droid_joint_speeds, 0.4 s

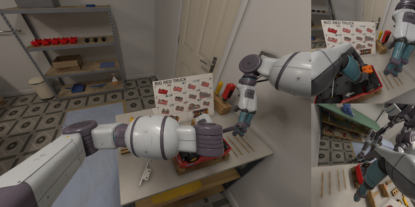R joints 118 59 -106 91 122 -102 -128, 607 -388 206, 0 1 -100, -93 36 0, 119, tips 18 -19 150, 31 140 150, 6 144 153. L joints 80 13 -83 120 15 -91 123, 554 -260 179, 14 -57 -81, -97 -26 1, 14, tips 21 -33 153, 23 -80 154, 9 -56 79. Torso joints 489. Base. Camera 194 0 663, 76 2 -66, 2 -100 0

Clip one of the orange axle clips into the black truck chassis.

[0.00, 0.00, 0.00, 0.00, 0.00, 0.00, -0.01, 0.00, 0.000, 0.000, 0.000, 0.000, 0.000, 0.000, 0.000, 0.000, 0.000, -0.07, -0.06, -0.05, -0.08, -0.10, -0.02, 0.04, 1.00, 0.002, 0.003, 0.001, 0.000, -0.005, 0.002, 0.000, 0.000, 0.000, 0.000, 0.000, 0.000, 0.000]
